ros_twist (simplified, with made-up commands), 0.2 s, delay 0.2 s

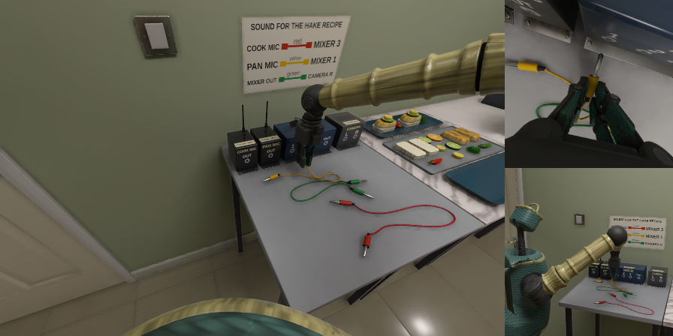R 732 38 61, -2 -2 -100, 65 -76 0, 14. Camera 130 28 505, 72 26 -65, 34 -94 0

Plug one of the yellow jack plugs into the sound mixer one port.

twist: {linear: {x: 0.017, y: 0.013, z: 0.002}, angular: {x: 0.00, y: 0.00, z: 0.00}}
gripper: {position: 0.000}
